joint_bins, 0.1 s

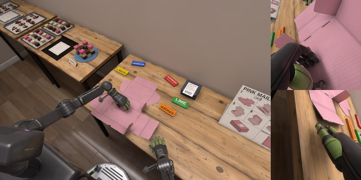R joints 42 73 -80 107 51 -23 -1, 409 -308 790, 15 -13 -98, 68 74 1, 28, tips 56 104 74, 28 143 97, 4 151 105, -18 145 97, -40 123 85. L joints 50 15 -42 53 74 -76 -72, 553 86 817, 1 0 -100, -3 100 0, 43, tips 14 -18 124, 21 -76 125, 4 -77 125, -12 -79 122, -28 -81 109. Torso joints 458. Base. Camera 142 -389 1842, 47 37 -80, 54 -84 -8

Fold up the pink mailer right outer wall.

136 126 122 125 153 129 114 73 128 128 128 128 128 128 128 129 127 128 128 128 128 128 128 128 128 128 128 128 128 128 121 128 128 128 128 128 128 128 128 128 128 128 128 128 128 128 128 128 128 128
